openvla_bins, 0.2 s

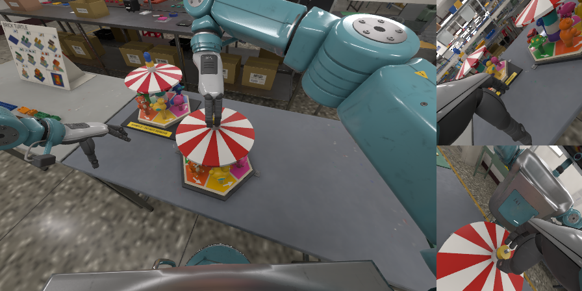R -10 -79 380, 0 61 79, 0 79 -61, 37, tips 15 21 125, 22 73 126, 4 72 125. L -342 17 468, 0 61 79, -47 70 -53, 96, tips 15 12 123, 21 -106 124, 4 -106 125. Base. Camera 487, 0 -61 -79

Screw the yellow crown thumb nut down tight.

128 129 128 128 127 126 97 128 128 128 128 128 128 128 128 128 128 128 128 128 128 128 255 128 128 128 128 128 128 128 128 128 128 128 128
